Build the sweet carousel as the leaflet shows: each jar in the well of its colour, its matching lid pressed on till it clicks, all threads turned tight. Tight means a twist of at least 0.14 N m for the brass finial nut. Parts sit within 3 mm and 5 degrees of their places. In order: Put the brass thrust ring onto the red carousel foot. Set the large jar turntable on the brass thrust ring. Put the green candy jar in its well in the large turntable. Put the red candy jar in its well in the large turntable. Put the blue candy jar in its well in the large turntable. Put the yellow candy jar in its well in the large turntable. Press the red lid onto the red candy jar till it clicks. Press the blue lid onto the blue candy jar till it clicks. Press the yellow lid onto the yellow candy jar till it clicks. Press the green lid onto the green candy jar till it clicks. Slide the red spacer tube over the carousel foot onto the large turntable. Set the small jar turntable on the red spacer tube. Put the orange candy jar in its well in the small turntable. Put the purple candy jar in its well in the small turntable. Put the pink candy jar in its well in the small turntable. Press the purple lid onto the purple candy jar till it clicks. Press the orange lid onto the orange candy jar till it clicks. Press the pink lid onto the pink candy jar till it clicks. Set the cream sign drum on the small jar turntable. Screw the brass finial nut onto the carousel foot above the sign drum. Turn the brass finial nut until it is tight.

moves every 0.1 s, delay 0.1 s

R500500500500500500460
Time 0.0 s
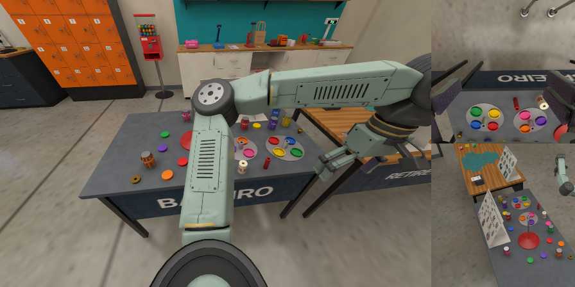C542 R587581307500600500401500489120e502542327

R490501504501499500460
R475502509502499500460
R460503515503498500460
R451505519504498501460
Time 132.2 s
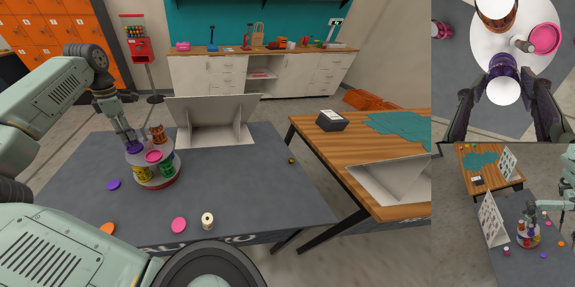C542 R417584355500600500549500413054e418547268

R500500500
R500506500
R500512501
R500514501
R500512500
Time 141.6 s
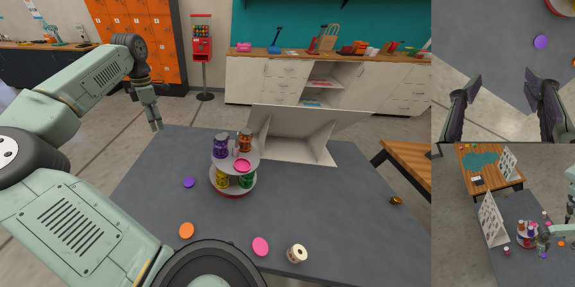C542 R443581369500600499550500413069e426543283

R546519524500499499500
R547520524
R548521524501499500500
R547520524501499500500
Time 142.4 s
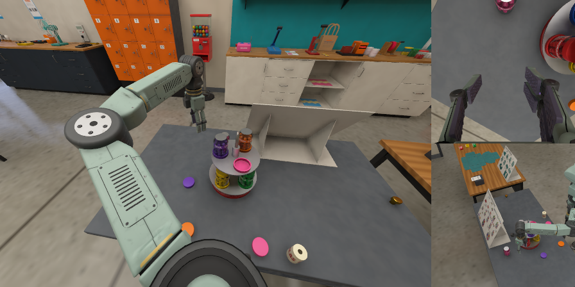C542 R482598389500600499552499414069e441549308

R547521524
R546522523
R546524523
R542526522500499500500
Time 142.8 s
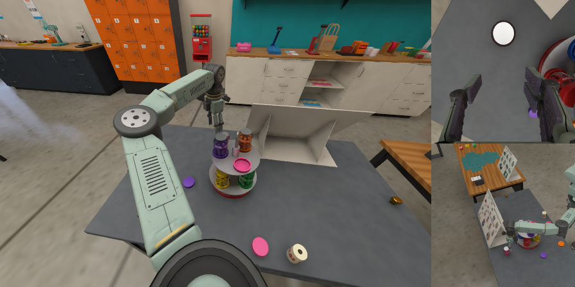C542 R501607399500600499552499415069e455554320

R533527517
R522525512
R510515506
hold
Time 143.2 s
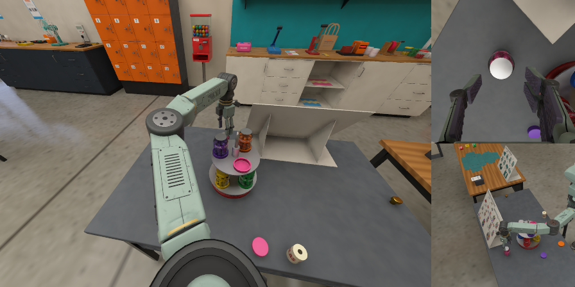C542 R513617405500600499553499415069e468560327

hold
hold
R500509502501500500500
R500519504
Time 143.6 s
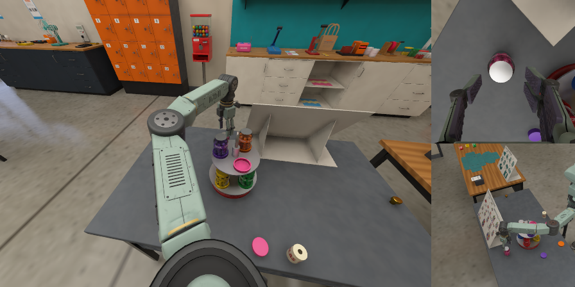C542 R514618405500600499553499415069e468561328

R500527504501500500500
R500527502
R500523500
R500517500500500500460
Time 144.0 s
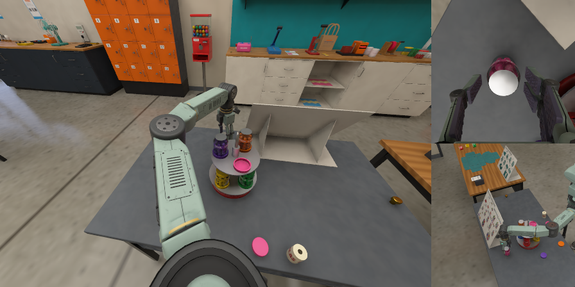C542 R514628407500600501553500415069e468566329

R500509500500500500460
R500504500500500500460
R500501500500500500460
R500500500500500500460
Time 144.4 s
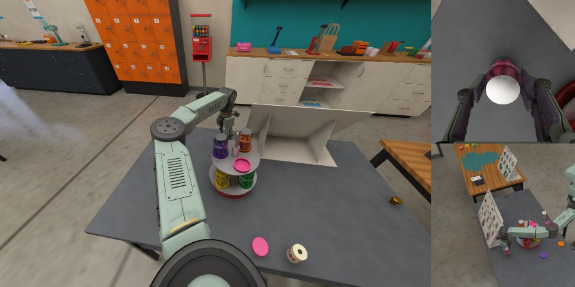C542 R514632407500600500553500415055e467568329

R500500500500500500490
R500500500500500500490
R500500500500500500490
R500497500
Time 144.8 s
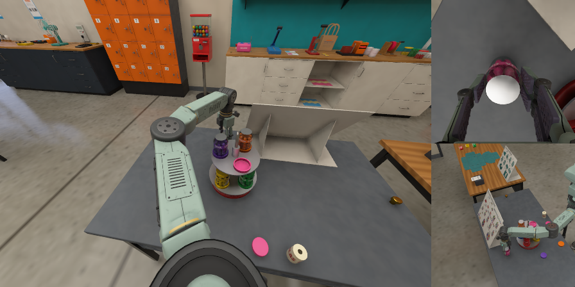C542 R514632407500600500553500415055e467568329

R500483500
R501466498
R501451493500498500500
R502445487500497500500
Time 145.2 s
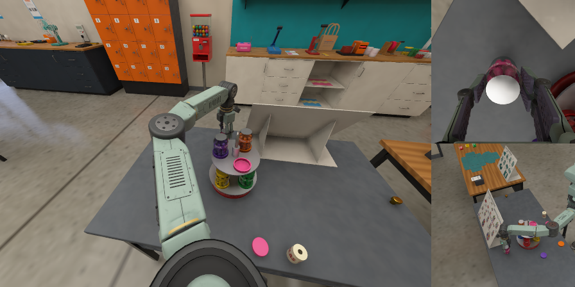C542 R514623406500600501553500415054e467565328

R503443481500496500500
R503445475500495500500
R504448471499493500500
R504449469499493499500
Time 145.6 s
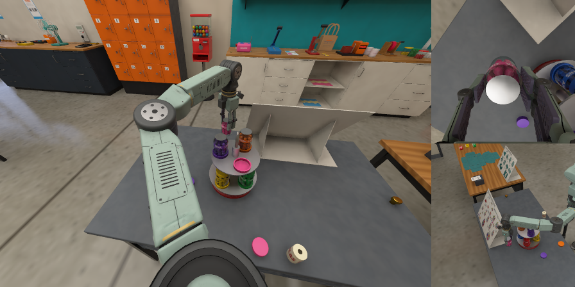C542 R515600398500600501559501419054e465553324

R505450469499493500500
R504449468499493500500
R505451467499493500500
R505453465499492500500e494479484
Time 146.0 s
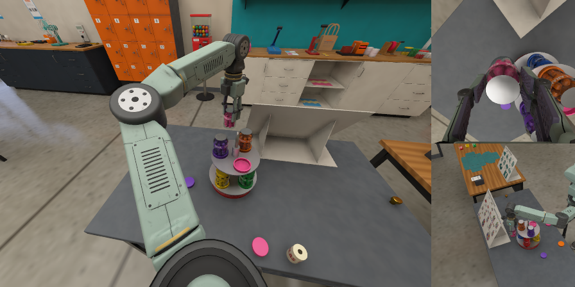C542 R517579385500600501567500425054e461541317

R506455462500491500500e493484486
R506458459500491500500
R507462455499490500500
R507467451499489500500e491489486
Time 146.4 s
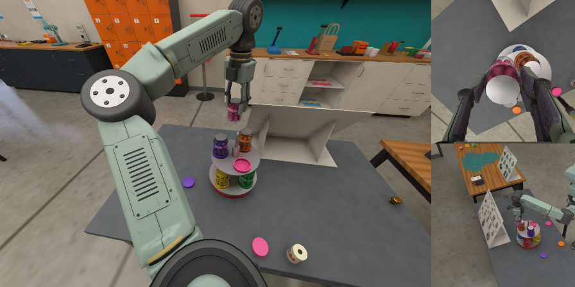C543 R520562368500600502575501434054e458533310

R508474449499488500500e489494487
R508480445499488499500e487492484
R508490444499487499500e486497487
R508503446499487500500e485503490
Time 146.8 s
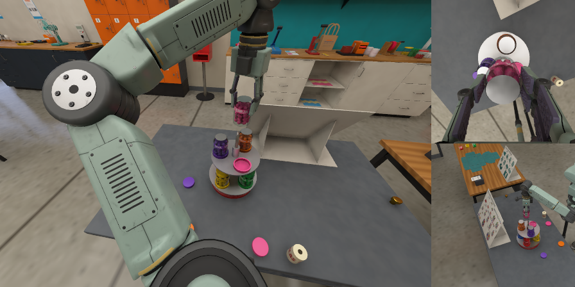C542 R523552347500600502585501447054e454528303

R506526460498489500500e483509493
R504545478498492499500
R502556491499495499500
R501558498499497499500
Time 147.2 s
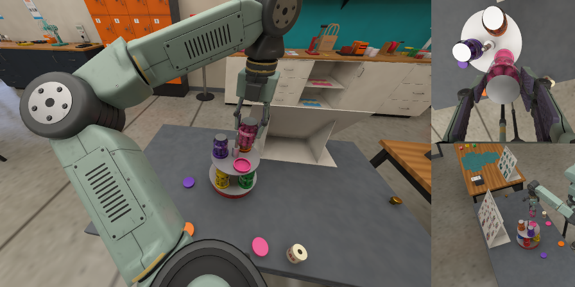C542 R525564333500600501592500460054e447530300

R500550500500498500500
R500539500500498500500
R500522499
hold
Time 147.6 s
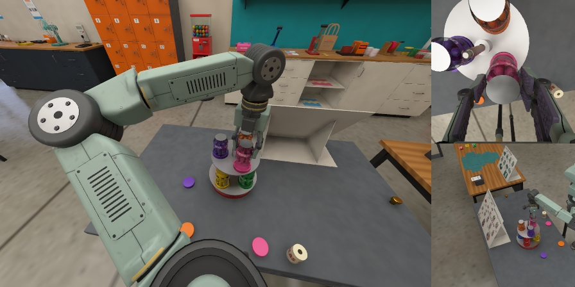C542 R525583333500600501593500463054e442537301

hold
R500499500
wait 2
R500500501
hold
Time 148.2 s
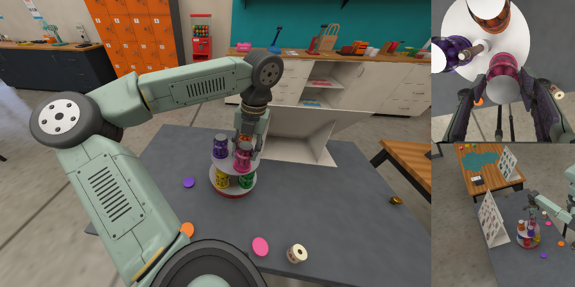C542 R525584333500600501593500463054e442538301

hold
R500500500
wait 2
R501505499
R501511498
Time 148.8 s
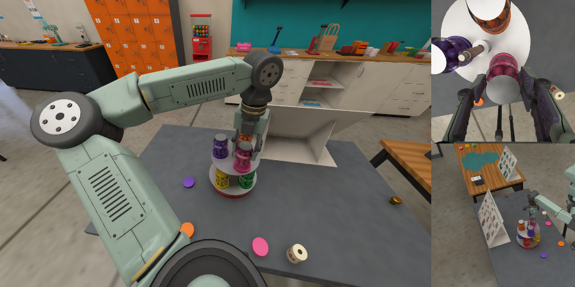C542 R525584333500600501593500463054e442538301

R500513499
R500511500
R500506500
R500502499
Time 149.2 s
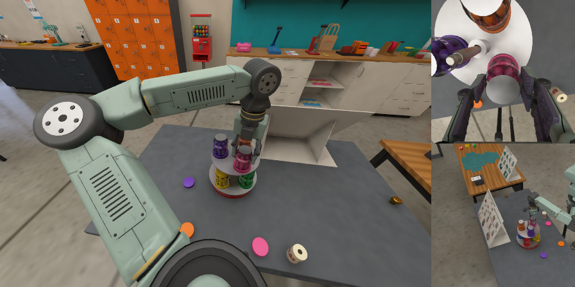C542 R526589333500600501593500463054e441540302

hold
hold
R500500500500500500514
hold
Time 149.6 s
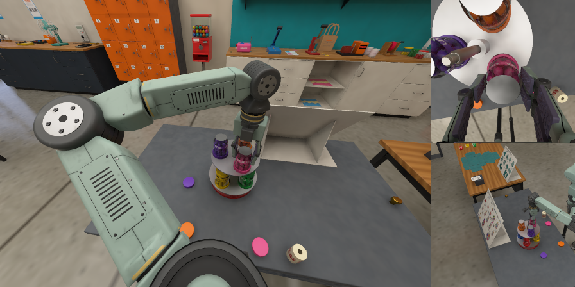C542 R526590332500600501593500463054e441540302

hold
hold
hold
hold
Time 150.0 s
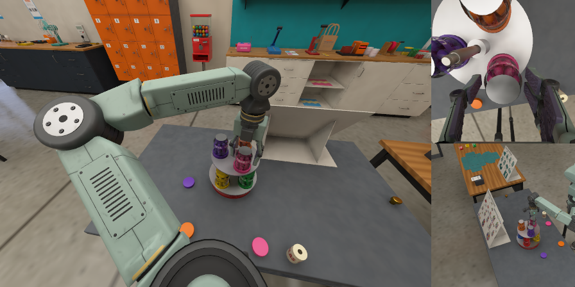C542 R526590332500600501593500463069e441540302

R500498500
R500485500
R497471501
R485464502500503500500
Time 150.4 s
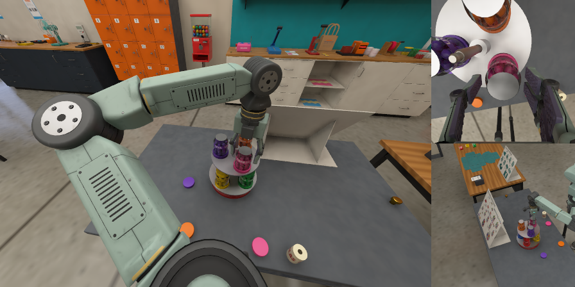C542 R526586332500600501593500463069e441539302

R470468504500507500500
R456477507500509500500
R449489508500510500500
R448504509500511500500
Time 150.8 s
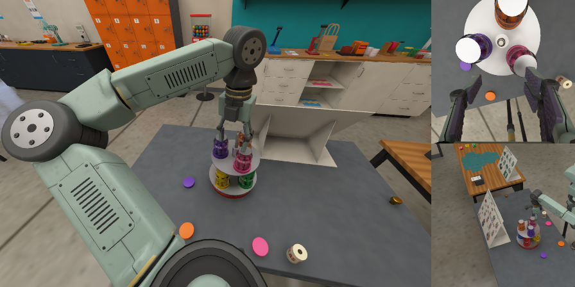C542 R512574334501600501589500454069e437539296

R450518508499511501500e473519474
R455531507499510501500e476516472
R461538506500508501500e479510469
R466543506501507500500e481516474
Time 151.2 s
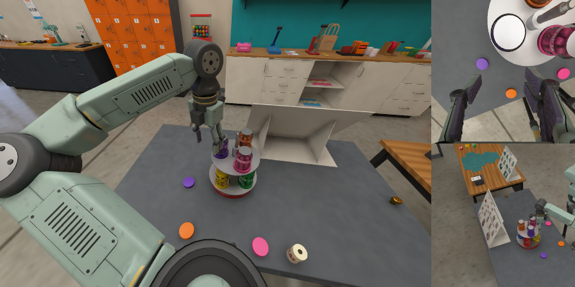C542 R493582337501600500581499441069e425547286

R468546505500507500500
R472548505500506500500
R475549504500506501500
R477549504501505501500
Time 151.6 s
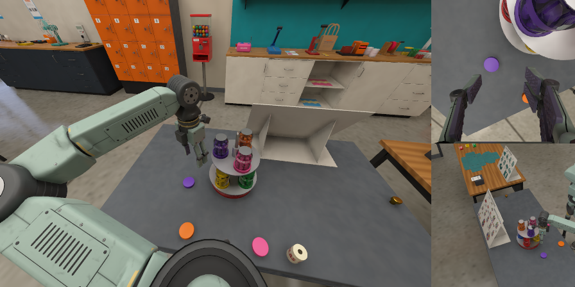C542 R480601340501600500575499434069e418557277

R478550503501505500500
R481551503500504500500
R484552503500503500500
R490544502
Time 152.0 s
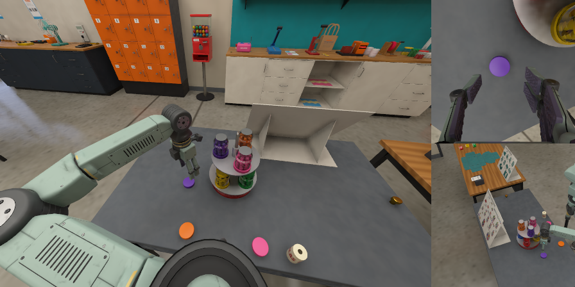C542 R472623341501600500571499429069e414569272

R495535501501501500500
R499519500
R500507500
hold
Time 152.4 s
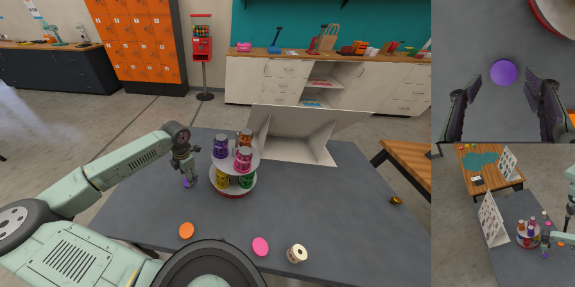C542 R470635341501600501570500428069e413577270

hold
R500511500499500501500
R500521499
R500524499
R500518500500500500460
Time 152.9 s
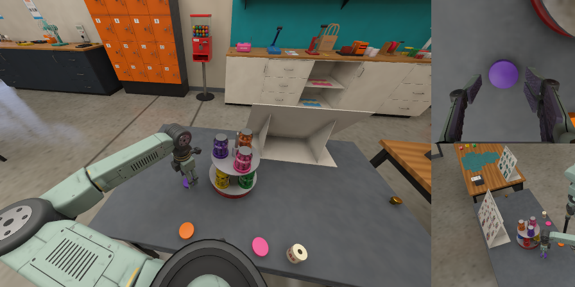C542 R470639341500600500570500428069e413578271

R500511500500500500460
R501505500500500500460
R500501500501500500460
R500500500500500500460
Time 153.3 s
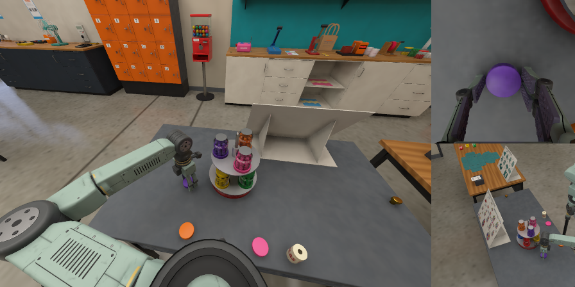C542 R470644341500600500570500428054e413581271

R500500500500500500490
R500500500500500500490
R500500500500500500490
R500497500
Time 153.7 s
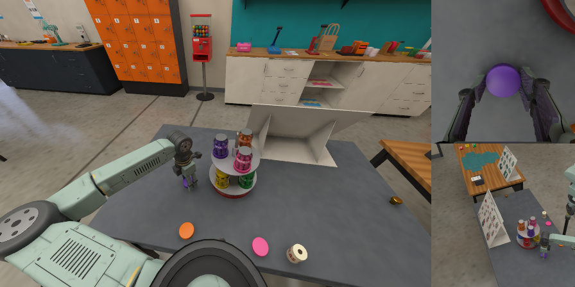C542 R470644341500600500570500428052e413580271

R501484500e500495501
R502467500500501500500e501487502
R505452501500502500500
R508445502500503500500
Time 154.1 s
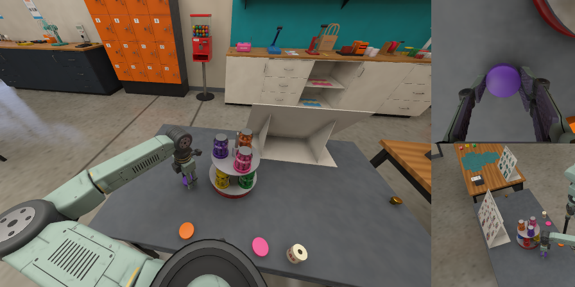C542 R470638341500600500570500428052e413578271

R512444503500504500500
R514444504499504500500
R516444504499505500500e511462513
R517445504500506500500e514455510
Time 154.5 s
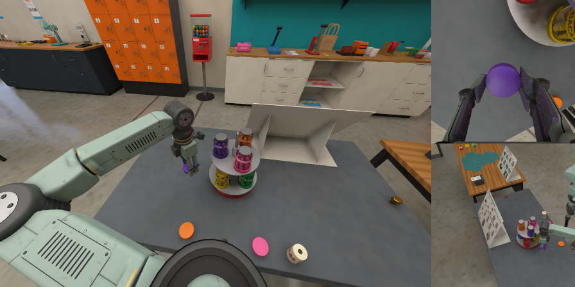C542 R474615342500600500566500425052e415566275

R520445505500507500500e516459512
R521446505500507500500
R524449506500508500500
R528452507500509500500
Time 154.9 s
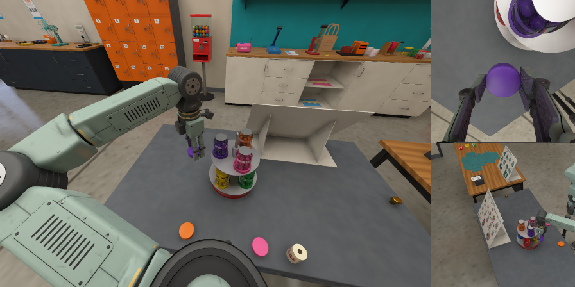C542 R482592344500600500558500419052e421550280

R537463509500512500500
R544476511500514500500
R543493511500514500500
R535504509500512500500
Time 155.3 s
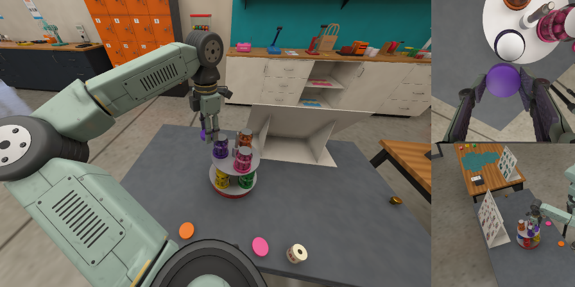C542 R496576348499600500545500410052e431541291

R520507505500507499500
hold
hold
hold
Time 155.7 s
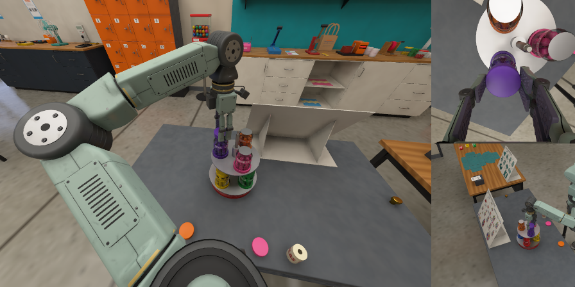C542 R506578350500600500534500406052e437541298

R500507501
R501514501
R500517501
R500515500
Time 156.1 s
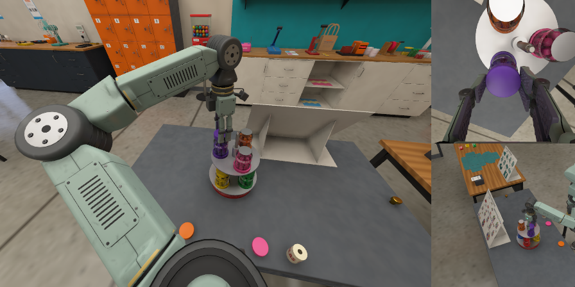C542 R506580350500600500535500406052e436543298

R500514500
R501515500
R501515500
hold
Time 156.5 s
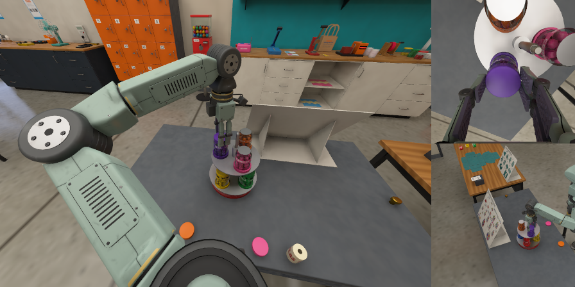C542 R506584351500600501535501406052e435545299

hold
hold
R501500500
R501492500
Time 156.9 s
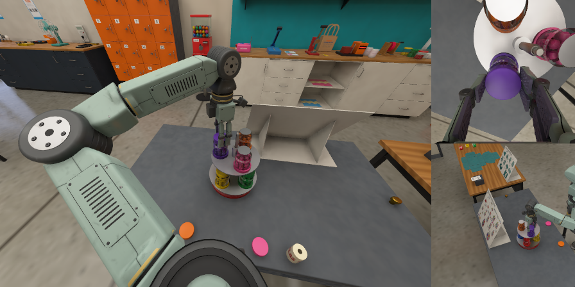C542 R506585351500600501535501406052e435545299

R501491500
hold
R500498500
R500499500
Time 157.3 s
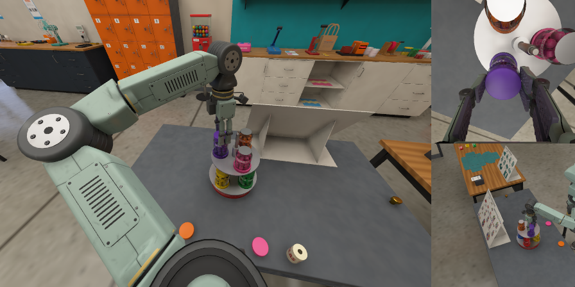C542 R506582350500600500535500406052e436544298

hold
hold
R500502500
R500504500500500500514
R500504500
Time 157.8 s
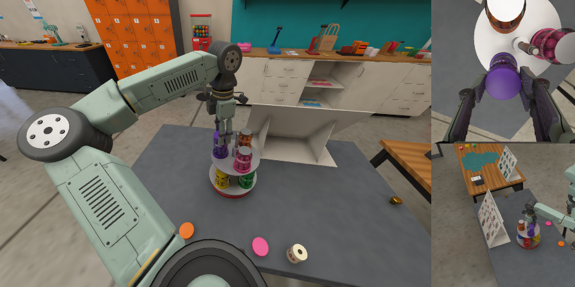C542 R506583350500600500535500406052e436544298

hold
hold
hold
hold
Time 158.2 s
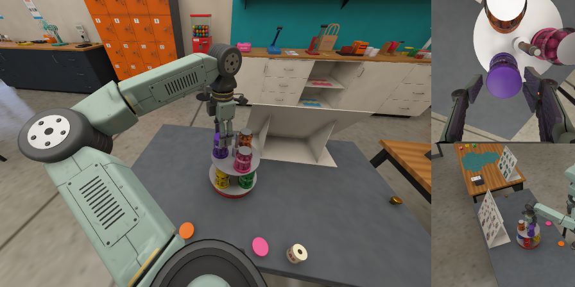C542 R506584350500600500535500406066e435544298

R499497500
R496485498
R490474496
R473480488500500500503
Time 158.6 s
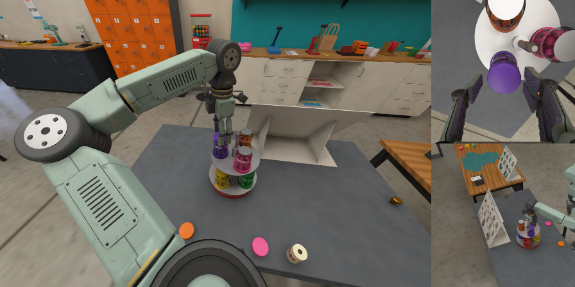C542 R505580350500600500535500406066e435543298

R457495482
R451515479
R456529481
R462540483e475514460
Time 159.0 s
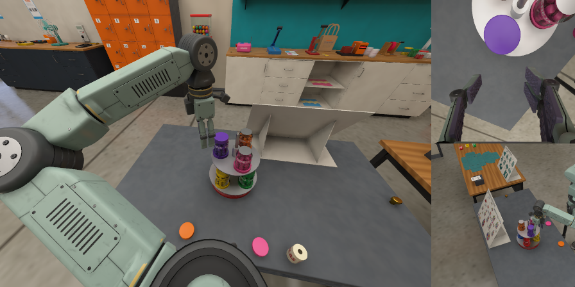C542 R489580343500600501535500406069e427545287

R468545486e480511463
R473549488
R479554491
R485556494500499500500
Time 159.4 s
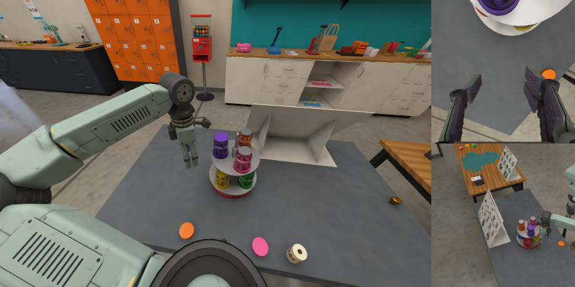C542 R476599337500600500535500406069e417553272

R490556496
R495549497
R498538499
R499523499
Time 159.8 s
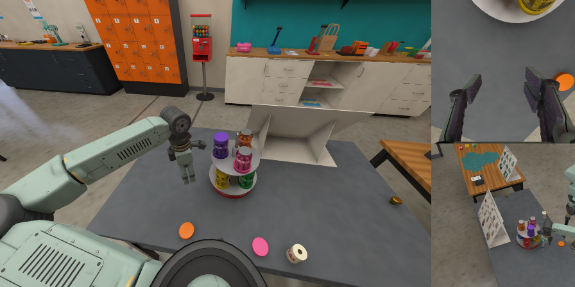C542 R472621335500600500535500406069e413565268

hold
R500500500
hold
hold
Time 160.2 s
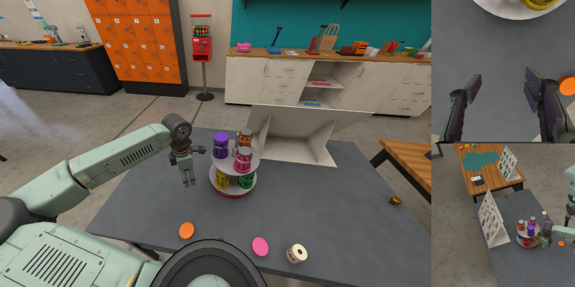C542 R472625335500600500535500406069e413568267

hold
B496500500
B486501499
B471502499
B457503499
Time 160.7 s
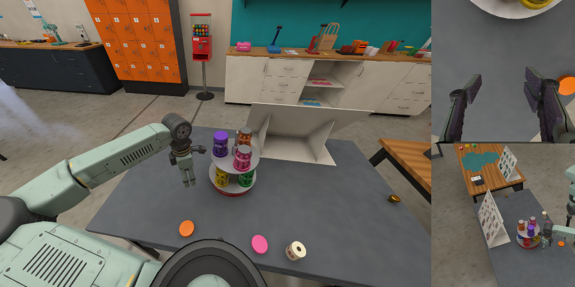C543 R472625335500600500535500406069e413568268

B445504498
B439504498
B438504498
B442504498
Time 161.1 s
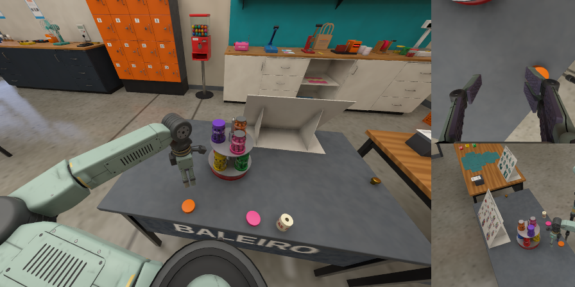C542 R472624336500600500535500406069e413568271

B450504498
B461503498
B477502499
hold
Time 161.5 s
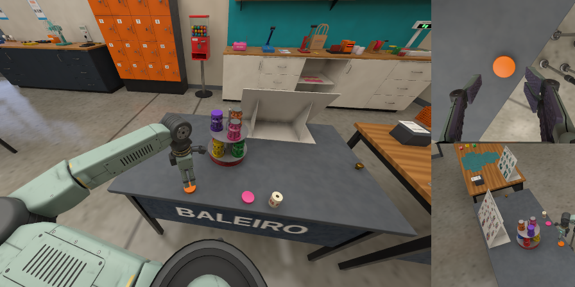C542 R472624336500600501535501406069e413568269

hold
hold
hold
hold
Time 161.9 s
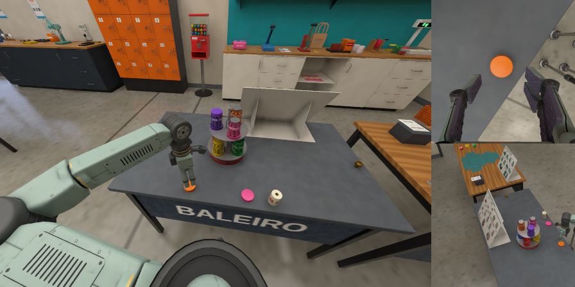C543 R472625335500600500535500406069e413568267

hold
hold
R499509502
R498519503
R498524503
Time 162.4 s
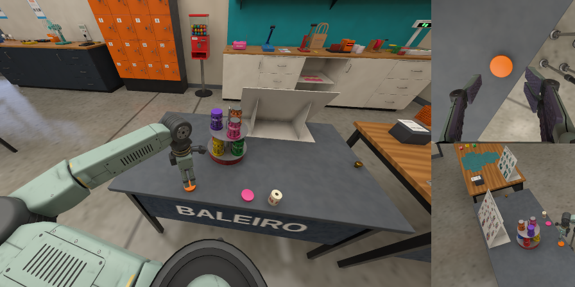C542 R472625336500600500535500406069e413568268

R500521501
R500513500
hold
hold
